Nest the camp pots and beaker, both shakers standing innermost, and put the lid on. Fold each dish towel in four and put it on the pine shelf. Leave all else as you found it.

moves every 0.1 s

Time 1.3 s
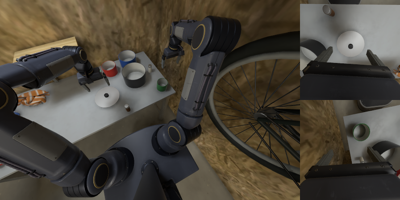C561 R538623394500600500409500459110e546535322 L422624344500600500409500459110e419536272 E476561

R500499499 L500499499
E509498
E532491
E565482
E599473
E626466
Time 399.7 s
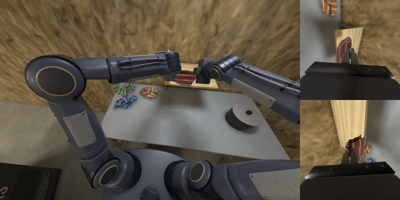C551 R564584370498565576492575435005e589532253 L533584374522565573508425565004e452532297 E508552

R508495540507500499500 L506494540507500499500
R507497540507500499500 L506498541506500499500
R506497540507501499500 L505498541507500499500e513513522
R506498541507501499500 L506498541507500499500e513514523
R507498541506500499500 L506498541506500499500
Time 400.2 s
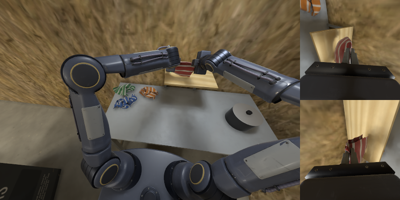C551 R568583393499556583493583444005e596538270 L536583397522556580507417556004e458538306 E508552

R507499541506500499500 L506499542506500499500
R507500541506500499500 L505500542506500499500
R506501540506500499500 L505501541506500499500
R506501541505500499500 L504502541505500499500
R506502541505500499500 L504503541505500499500
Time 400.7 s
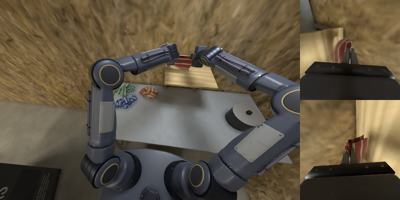C551 R572584415499549587494587451005e597547287 L540584419523548584506413548004e466547317 E508552

R506502541505501499500 L505502542505500499500
R506502539505501499500e496526534 L505502540505499499500
R505501535504500499500 L504501535504500499500
R504501526503500499500 L503501527504500499500
R502499515503500499500 L500500517
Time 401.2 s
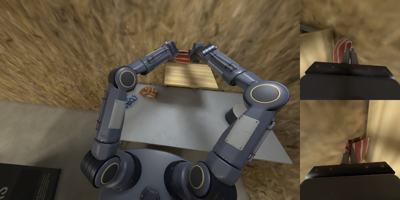C551 R574586432499543590495590457005e594559302 L542585436524543587505410543004e475560326 E508552

R501498506 L499499506
hold
hold
hold
hold
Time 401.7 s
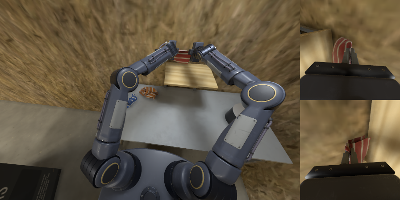C551 R574585434499542591495591458005e594560304 L542585438524542588505409542004e476562327 E508552

hold
hold
hold
hold
hold
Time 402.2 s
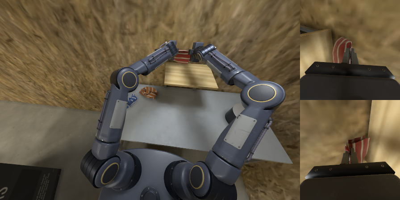C551 R574585434499542591495591458005e594560304 L542585438524542588505409542004e476562327 E508552

hold
hold
hold
hold
R500499500 L499499500
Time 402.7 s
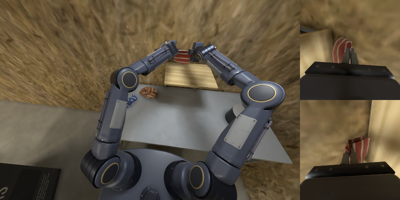C551 R574585434499542591495591458005e594560304 L542585438524542588505409542004e476562327 E508552

R500500502 L499500503
R500501506 L500502507501500500500
R500502510501500500500 L500504510
R500505511 L500506511502500500500
R500506509 L500507509
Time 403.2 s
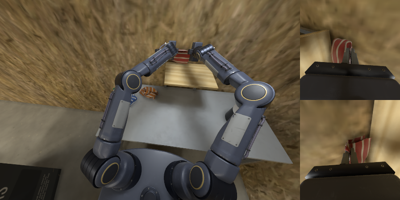C551 R575587438499542591495591458005e593564308 L543587443524541588505409541004e479567330 E508552

R499508503 L499508503500499501500
R499509497500501500500 L499510497
R498511493498501500500 L498511493498500500500
R498511491497500501500 L498512491497500500500
R498512489496500501500 L497512489496500500500
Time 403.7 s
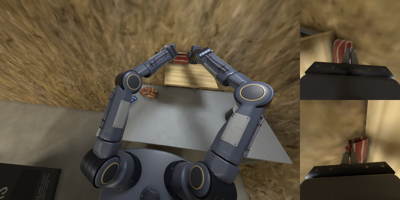C551 R575593437499544590494589456005e593564308 L543593441523544587506410544004e479567330 E508552

R498512488495500501500 L498513488495500501500
R497511487495500500500 L497512487495500501500
R497512488494500500500 L497512487494500501500
R497512487494500501500 L497511487494500501500
R497512487494500501500 L497512488494500501500
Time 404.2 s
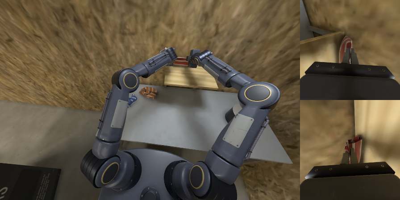C551 R574600431499553585493585447005e594563306 L542600436522553582507415553004e476565329 E508552

R498512487494500501500 L497512487494500500500e494501503
R497512488494500501500 L497512487494500500500
R497511488494500501500 L497512488494500501500
R497511489493500501500 L498512489493500501500
R498511490493500501500 L498511490493500501500
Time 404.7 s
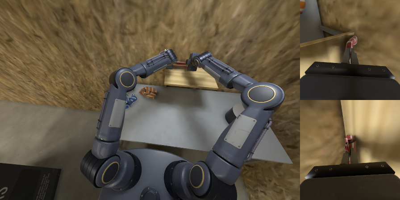C551 R573606426498562578492578438005e596562304 L541606430522562576508422562004e473564330 E508552

R498511490493500501500 L498511490493500501500
R498511490493500501500 L498511490493500501500
R498511489492500501500 L498511489493500501500
R498511490493500500500e503508504 L497510490493500501500
R498509491494500500500e502507504 L498509491494500501500
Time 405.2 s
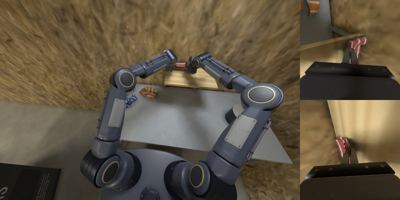C551 R572612421497571570491570429005e597564305 L541612426520571567509430571004e473565331 E508552

R498506494495500501500 L498507493495500501500
R498503496 L498504495497500500500
hold
R499500498 L499500498
hold
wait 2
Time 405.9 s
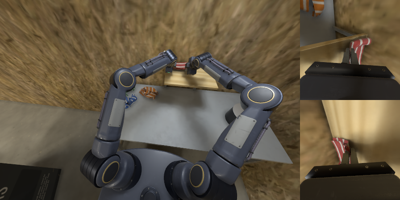C551 R572614420497574568490567427005e597564305 L541614424520573565509433573004e473566331 E508552

hold
L498499499
R498498498
L498499499
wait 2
L499499499500500500508
R499499499500500500510 L499499498500500500510
R499499498500500500505 L499498497499500500506
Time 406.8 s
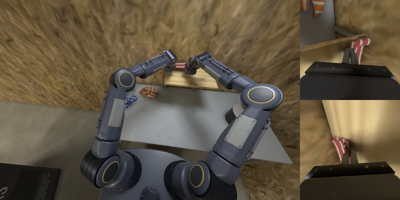C551 R572614420497574568490567427005e597564305 L540614424520573565509433573004e472566331 E508552

R500499497499499499512 L499498496499500500513
R500498496 L499497496
R499497495500500500512 L499497494500500500509
R498496492 L499496491
R498495489500500500511 L498495488500500500512
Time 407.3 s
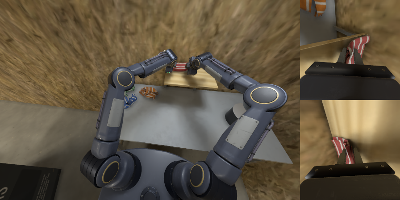C551 R572613418496574567491567426026e598563304 L540613422520574564510433574027e471564330 E508552

R498494487 L497494486
R498493485 L496492485
R498490483 L496490484
R498487482 L495487482
R499485480 L493484480
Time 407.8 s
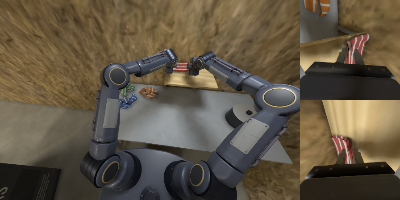C551 R571608410496574567491567426026e599557297 L539608414520574564510433574027e467557326 E508552

R499484477500500500504 L490484478499500500503
R501485472 L485487476498500500500
R501487467500500500506 L478490473496500500505
R503490460 L471492469495500500500e470484486
R503491456500500500503 L466494467494500501507e467484484
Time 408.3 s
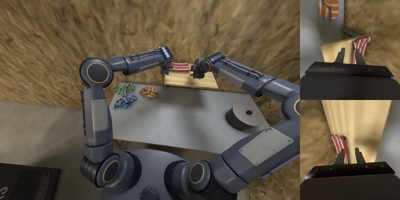C551 R573602396497574567491567426032e601548283 L530603402520577561509437577032e457548319 E508552

R504493454 L466496466494500501500e468484482
R504493454 L466496466493500501503
R504493454 L465496466493500501500
R503493454499499500504 L465496466493500501500
R503497456 L466498468493500501500
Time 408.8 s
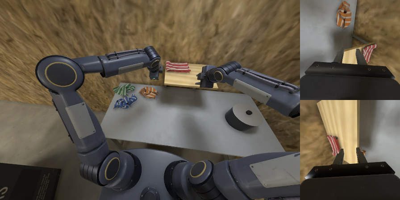C551 R575599371496574567491567426039e598537260 L512601384519584551510446584038e441540307 E508552

R503502457 L467503469492500501500
R503512460500500500500 L467512472491500501500
R502521463 L468520475490500502503
R501526468 L469527478489500502500
R501525472 L470531479488500502500
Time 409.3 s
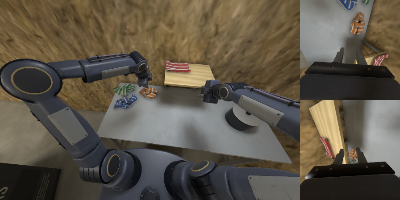C551 R577608353496574567491567426039e584530244 L496610371517592537511461591038e432537298 E508552

R501519478 L470532479488500502500
R500512486 L471531479488500502500
R500505493 L472530480488500501500
R500501497 L475526482490500501500
L481519487493500501500
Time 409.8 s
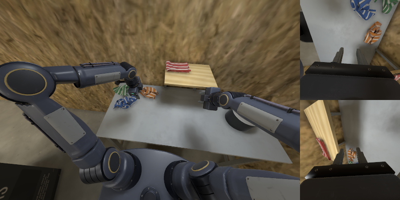C551 R577612348496574567491567426039e580528242 L482625362515597518512480597041e426538296 E508552

L489511491495500501500
L495505495
hold
hold
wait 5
L496502501
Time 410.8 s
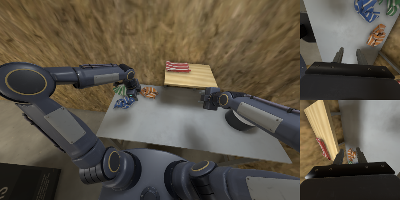C551 R577612348496574567491567426039e580528242 L480627360514598515512483598041e425539297 E508552

L491504503499499501500
L480509506498498501500
L471513509498497502500
L464516512498497502500
L460517513497497502500
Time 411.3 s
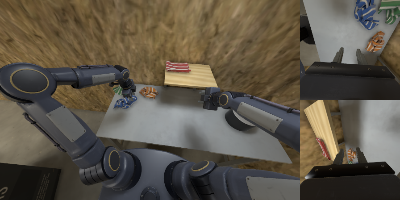C551 R577612348496574567491567426039e580528242 L471632363512598513510486599041e423541299 E508552

L459518513497497503500e488512509
L458518513497496503500
L460518513497496503500
L459518513497496503500
L459519513497497503500
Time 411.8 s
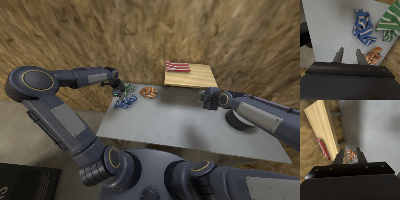C551 R577612348496574567491567426039e580528241 L448642371506600507503493600041e417547303 E508552

L460518513497497502500
L459518513497496503500
L460517513498496503500
L462517513498497503500
L466515511498497502500
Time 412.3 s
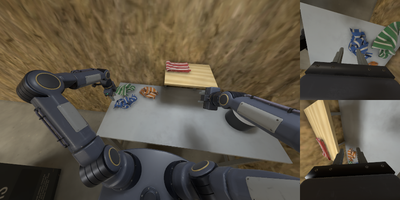C551 R577612348496574567491567426039e580528241 L428652378502600502498498600041e413555310 E508552

L475511508498498502500
L484507505
L493502501
hold
L500499499
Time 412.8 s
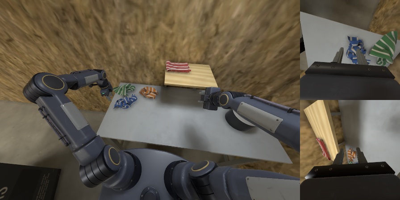C551 R577612348496574567491567426039e580528241 L420655381500600500496500600041e411559312 E508552

L501499499500499500500
hold
hold
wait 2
L500502499500500499500
L499505499501499496496
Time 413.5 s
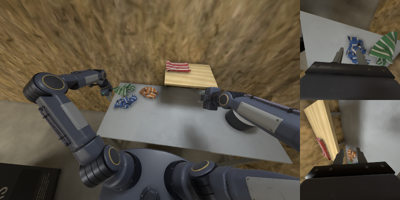C551 R577612348496574567491567426039e580528241 L420655381501600500495500600041e411559312 E508552

L498510497501497492500
L497514496501495488494
L497518496502494486500
L496520496502494484497
L496521495502494483500
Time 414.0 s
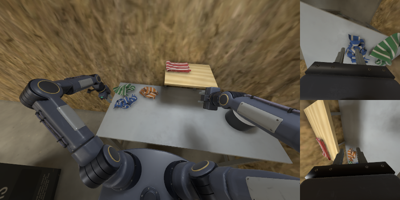C551 R577612348496574567491567426039e580528241 L419662380518598503488499599032e403566310 E508552

L495521495502494483497
L496520495503494484500
L496519496503494484500
L496519495502493484500
L495519496502493483495
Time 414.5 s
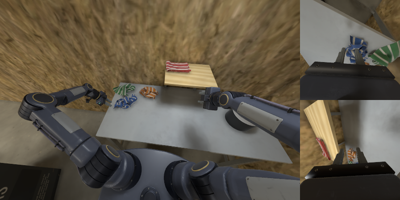C551 R577612348496574567491567426039e580528241 L416674378547587511476501597029e391580306 E508552

L496517496502494484500
L496516496502495486500
L497511497501496490500
L498507498501497494500
hold
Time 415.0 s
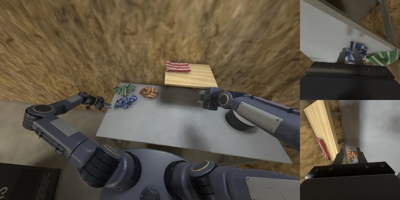C551 R577612348496574567491567426039e581528241 L414681377563575518468505595024e384593302 E508552

L501501498500500499500
hold
L501499499
hold
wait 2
L501498499
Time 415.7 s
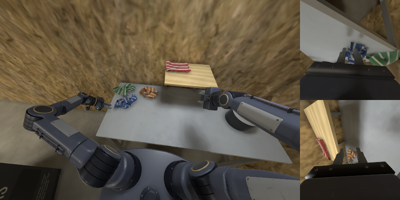C551 R577612348496574567491567426039e580528241 L414682376564575517468505595024e384593302 E508552

hold
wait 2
L502500499
L503502500
L504504500
L504504501
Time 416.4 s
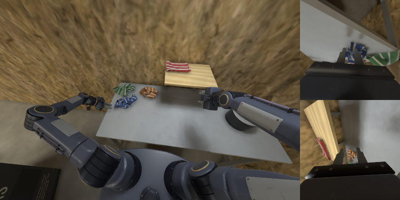C551 R577612348496574567491567426039e580528241 L415683377564575517468505595024e384594302 E508552

L504503500
L504503501
L504504500
L504504501
L504504500
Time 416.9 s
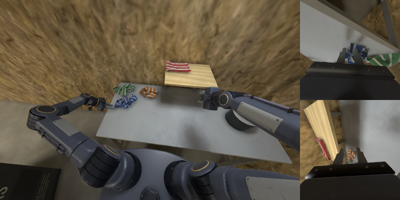C551 R577612348496574567491567426039e580528241 L417685377564575517468505595024e384596303 E508552

L504503500
L504503500
L504503501
L504504501
L505504501
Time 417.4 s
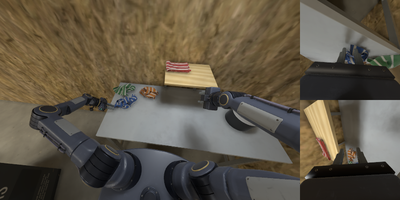C551 R577612348496574567491567426039e580528241 L419687378564575517468505595024e384597304 E508552

L505504501
L505503501e499507500
L504503500e498507498
L503503500501499500500e499505500
L503503501
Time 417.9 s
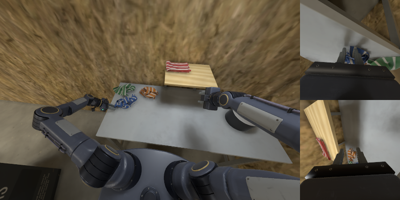C551 R577612348496574567491567426039e581528241 L421690379564575518468505595024e384600305 E508552

hold
hold
L501499499
hold
L501499499500500500475
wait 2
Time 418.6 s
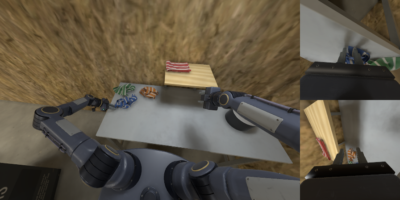C551 R577612348496574567491567426039e580528241 L421690379564574519468504595022e384600305 E508552

hold
hold
hold
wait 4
R499501498500500501500 L501496499
R497503497500500503500 L502492498
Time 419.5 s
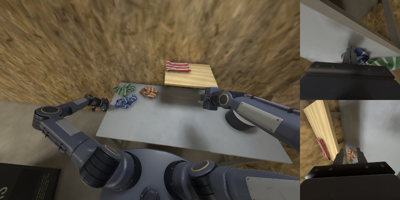C551 R577612348496574567491567426039e580528241 L421690379564574518468504595002e384600305 E508552

R494507495499501506500 L504485497
R491511493499501509500 L505479497
R489513492499501511500 L505474497
R488514492498500512500 L506471497
R488514492498500512500 L508470496499501500500
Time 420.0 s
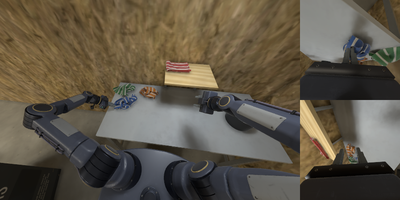C551 R572618345484574565479562424039e583529243 L424678378564575519468504595002e385591303 E508552

R487514492498501512500 L509469496499502501500
R488513492499501512500 L512467496500503503500
R487514491499501512500 L515465495500505505500
R487514491498501512500 L517464495500506507500
R487514491498501512500e521508508 L518464495500506508500
